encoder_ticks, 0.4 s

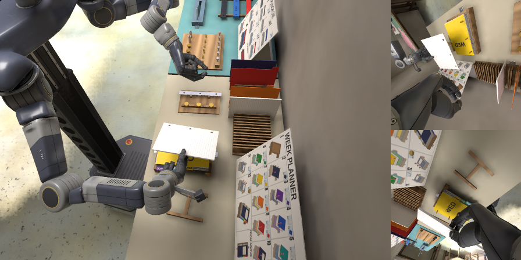R joints 49 59 -58 67 96 -100 102, 517 -181 222, -7 99 -12, -6 -12 -99, 0, tips 15 37 124, 24 52 125, 6 52 125, -10 42 56, -22 42 51. L joints 47 81 -78 123 48 -67 -55, 514 106 335, 93 19 -32, 2 85 53, 4, tips 15 -38 123, 23 -57 124, 6 -58 124, -10 -41 65, -21 -39 59. Torso joints 629. Base. Camera 694 -528 956, -19 52 -84, 96 28 -5
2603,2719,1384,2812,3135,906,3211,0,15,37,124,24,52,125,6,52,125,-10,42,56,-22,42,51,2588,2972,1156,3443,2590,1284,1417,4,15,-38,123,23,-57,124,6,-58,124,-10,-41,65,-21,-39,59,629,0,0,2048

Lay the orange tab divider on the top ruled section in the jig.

2632,2602,1344,2765,3112,942,3073,0,17,57,116,22,43,121,5,43,120,-10,43,56,-21,41,52,2683,2884,1168,3332,2697,1395,1355,10,15,-34,124,24,-60,126,6,-59,126,-10,-40,66,-21,-39,59,629,0,0,2048
